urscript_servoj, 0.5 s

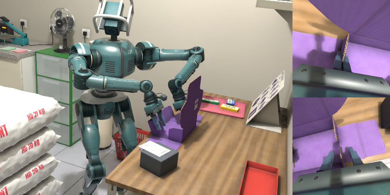R joints 86 18 -92 86 -112 63 -140, 566 20 907, 42 27 -87, 54 -84 0, 48. L joints 105 45 -122 113 -117 72 -71, 489 246 868, 38 25 -89, 55 -84 0, 2. Torso joints 351. Base. Camera 1725 -811 1569, -79 50 -34, 51 86 8
servoj([1.5037, 0.3143, -1.6019, 1.5000, -1.9566, 1.1047, -2.4439]) # right
rq_move(144) # right
servoj([1.8295, 0.7814, -2.1372, 1.9747, -2.0374, 1.2586, -1.2470]) # left
rq_move(250) # left
set_torso([0.351])
set_base([0.000, 0.000, 0.0000])

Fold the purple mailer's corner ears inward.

servoj([1.4383, 0.2056, -1.6255, 1.2925, -1.9686, 1.0210, -2.5242]) # right
servoj([1.8174, 0.7803, -2.1412, 1.9605, -2.0317, 1.2433, -1.2586]) # left
rq_move(255) # left
set_base([0.000, 0.000, -0.0001])
